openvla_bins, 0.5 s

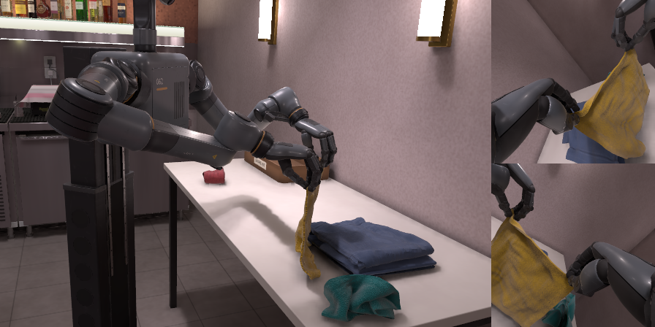R 144 50 1058, 38 88 27, 92 -39 -3, 0, tips 16 46 120, 24 53 123, 6 59 125, -13 52 121. L 213 -2 1269, 16 98 8, -74 7 67, 2, tips 16 -41 122, 25 -59 124, 6 -59 125, -13 -53 121. Base. Camera 1367, 4 -97 -25

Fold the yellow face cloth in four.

145 79 112 125 125 158 0 128 128 128 128 128 128 128 128 128 128 128 128 148 79 114 132 119 132 0 128 128 128 128 128 128 128 128 128 128 128 128 128 128 128
